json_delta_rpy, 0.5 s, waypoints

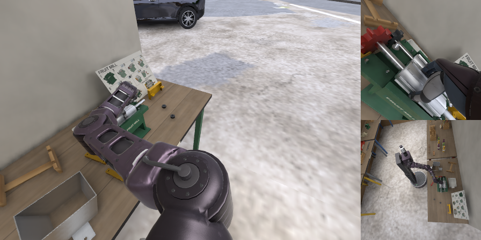R 500 -553 171, -3 -7 -100, 98 -20 -2, 43, tips 15 10 104, 17 67 105, 3 66 105, -10 68 103, -23 61 92. Base. Head -76 44. Camera 71 -83 685, 18 -70 -69, -97 -25 0

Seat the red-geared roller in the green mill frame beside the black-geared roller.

{"arm": {"position": {"x": -0.7, "y": 1.2, "z": 21.5}, "rotation": {"roll": 0.4, "pitch": 1.1, "yaw": -0.2}, "grip": 0.35, "thumb": {"thumb_x": 0.0, "thumb_y": 30.1, "thumb_z": -7.9}, "index": {"index_x": -0.1, "index_y": -17.0, "index_z": -2.9}, "middle": {"middle_x": 0.0, "middle_y": -10.6, "middle_z": -2.8}, "ring": {"ring_x": -0.1, "ring_y": -3.8, "ring_z": -0.3}, "little": {"little_x": 0.3, "little_y": -1.4, "little_z": 0.0}}, "head": {"pan": 0.6, "tilt": 0.1}}
